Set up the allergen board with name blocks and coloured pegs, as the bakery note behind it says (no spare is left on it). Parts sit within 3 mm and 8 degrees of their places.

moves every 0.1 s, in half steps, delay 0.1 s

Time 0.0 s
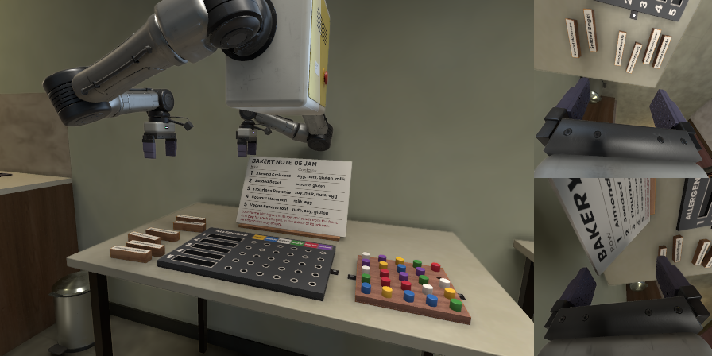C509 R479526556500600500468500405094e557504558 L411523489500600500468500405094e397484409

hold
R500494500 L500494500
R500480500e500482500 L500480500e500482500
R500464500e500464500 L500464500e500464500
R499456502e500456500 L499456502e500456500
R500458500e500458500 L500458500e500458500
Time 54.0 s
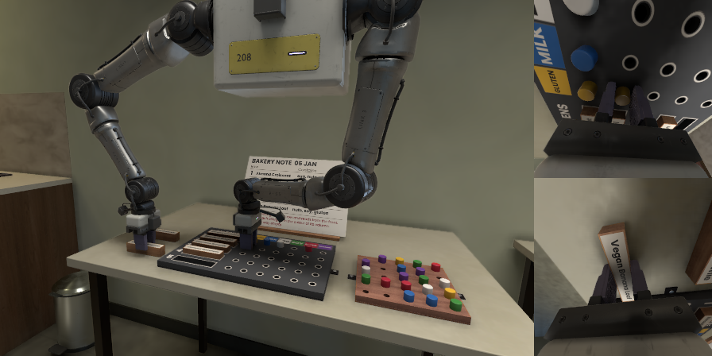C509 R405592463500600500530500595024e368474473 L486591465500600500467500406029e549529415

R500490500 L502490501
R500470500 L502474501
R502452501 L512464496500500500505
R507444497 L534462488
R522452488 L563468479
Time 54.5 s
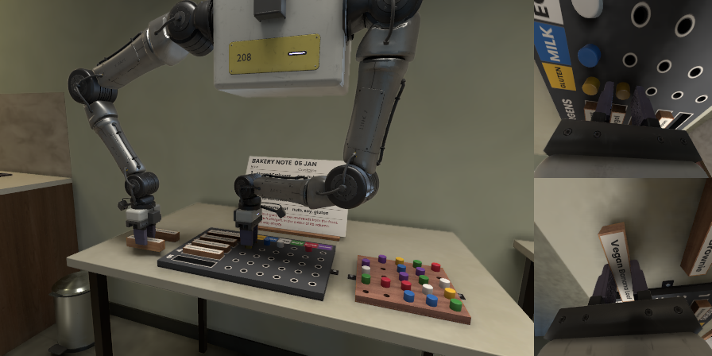C509 R405586463500600500530500595024e367469475 L487587465500600500467500406029e550530414

R540468478500502500500 L587476473e572504458
R557482470 L598486470
R566492464e509540479 L599496468
R569498463 L599500468
R569500463 L600500467
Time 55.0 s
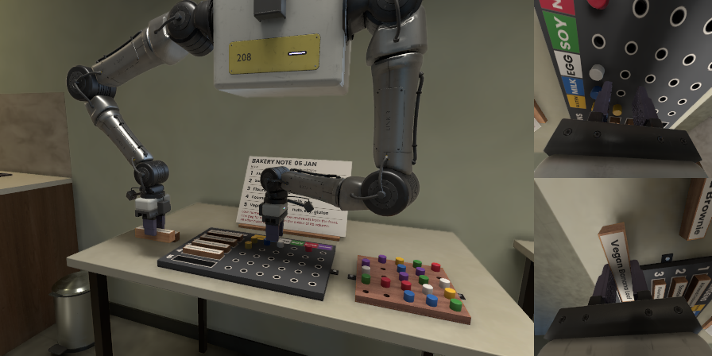C509 R415578458500600500531500595024e367470473 L507581459500600500467500406034e570530403

R569500466 L600500470e583478456
R569502466500502500500 L600502470e579472455
R569500463 L597502467e579468458
R570500464 L599502468e580462461
R565504466 L600500470e579456463
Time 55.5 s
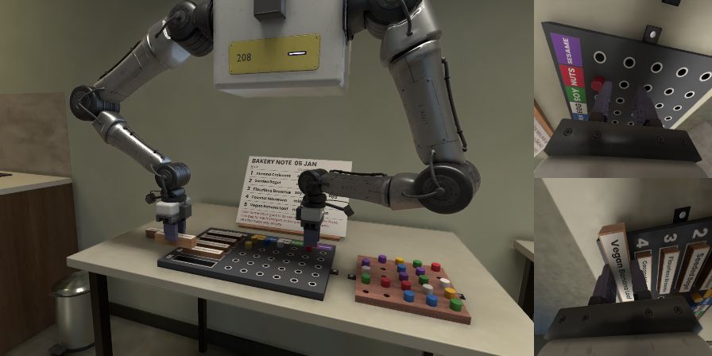C509 R436578447500600500532500595024e372485467 L537581449500600500467500405034e593523391

R554508471 L599500468e576452463
R537520479 L594504468e571450467
R521534490 L589506472e563450472
R509536497 L576512478e547458478
R503528499 L554522482
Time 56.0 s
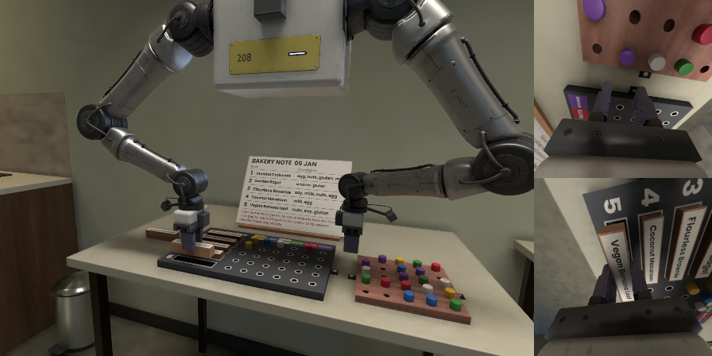C509 R448583440500600500532500595024e380497462 L563581441500600500467500406034e614510382

R497522501 L531524489
R497518501 L511516498
R500512500 L502508501
R500506500
hold
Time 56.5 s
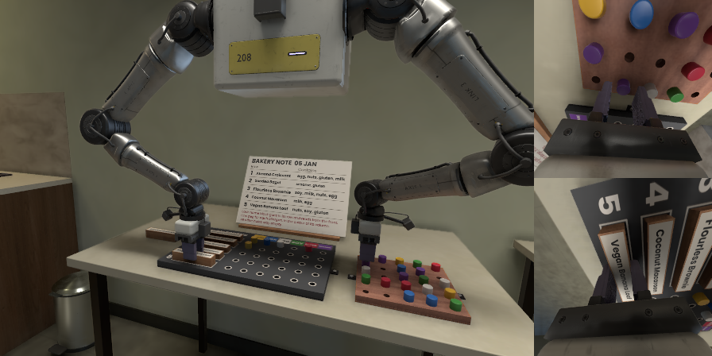C509 R449589440500600500532500595024e382500461 L571586439500600500467500406034e618506380

hold
R500506500 L500514500
R500510500 L498526499500500500479
R500510500 L498526499
R500506500 L500518500
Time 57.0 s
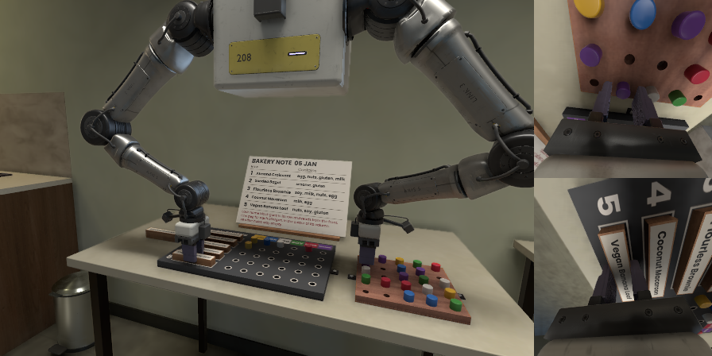C509 R449590440500600500532500595024e383500461 L571589439500600500467500406034e617507380

hold
L500502500
R500502500500500500510 L500500500500500500479
hold
hold
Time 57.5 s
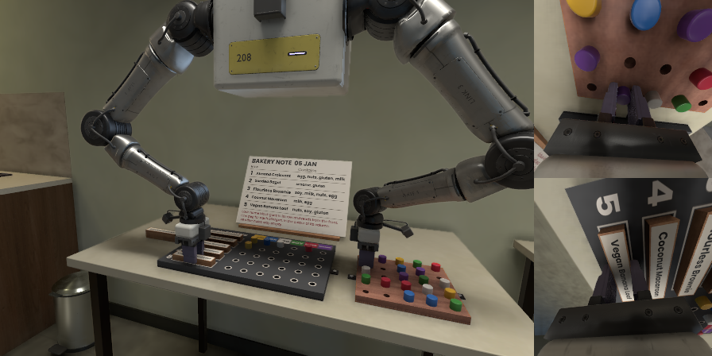C509 R449591440500600500532500595024e383501461 L571591438500600500467500406020e616508381

hold
hold
hold
R500498500 L500498500
R500482500 L500482500
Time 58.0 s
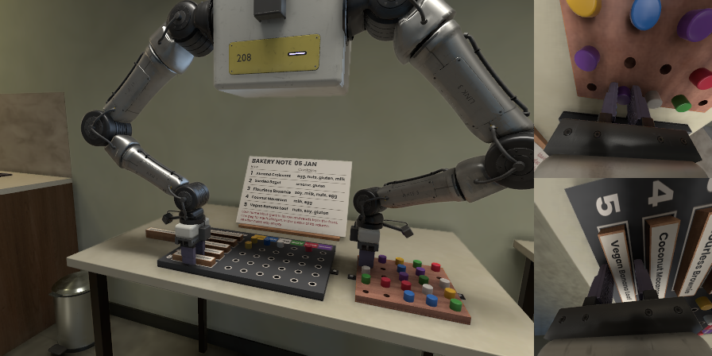C509 R449591440500600500532500595034e383501461 L571591439500600500467500406019e616508381

R496466502500500500505 L497462501
R487452513 L486452503e502496497
R475444527 L466452509
R458448551 L440462516
R442458567 L424474522
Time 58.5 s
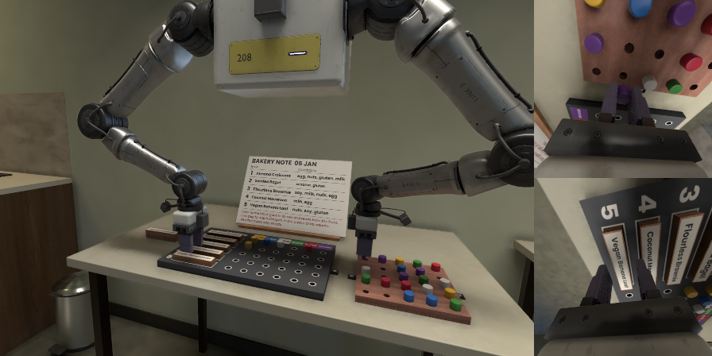C509 R447583442500600500532500595039e378494464 L569583439500600500467500406020e617507380

R435462575 L414486523e439548525
R435462575 L416496524e433548526
R438462574 L426508519e439540525
R438464574 L444516516
R441464569 L464528508
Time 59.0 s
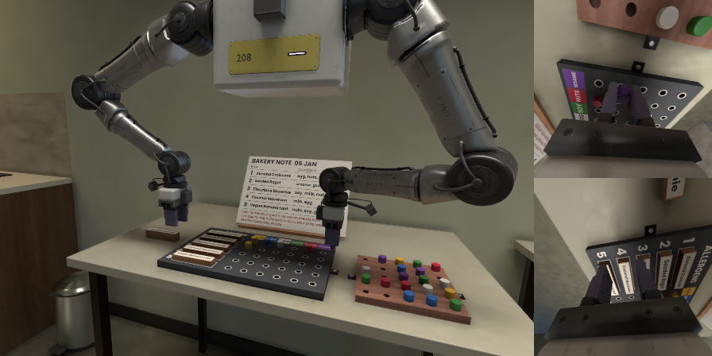C509 R430570463500600500532500595039e368471476 L546579445500600500467500406020e602519387

R447466561 L481536504
R461490546 L492532502
R475514531 L500524500
R491516513 L504520498
L501516498
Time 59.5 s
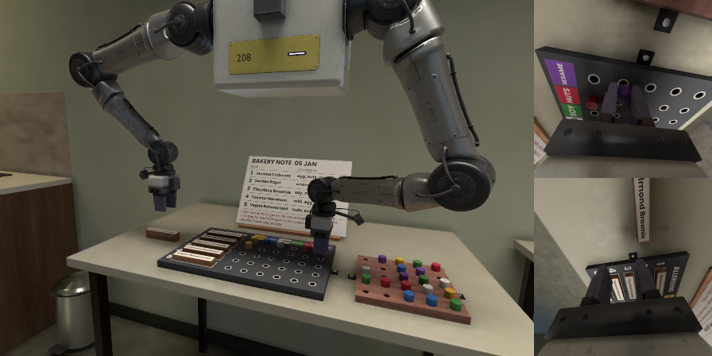C509 R417565477500600500532500595039e365456481 L541587447500600500467500406020e596522389

L498510499
hold
hold
L498502499
L498496499
L500492500
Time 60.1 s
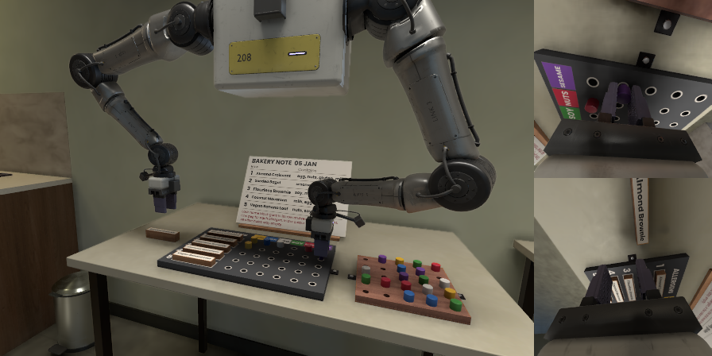C509 R417566478500600500532500595039e365457481 L541587447500600500467500405020e596522390

L502492501
hold
hold
hold
L497500501
L496502502
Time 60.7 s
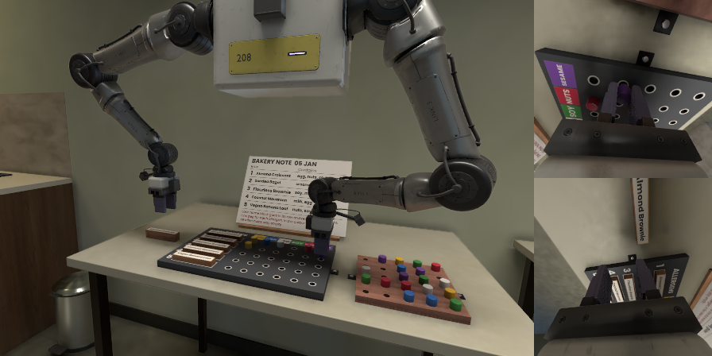C509 R417566478500600500532500595039e365457481 L541586447500600500467500406020e597522390

L496506502
L499506502
L500508500
L501512498
hold
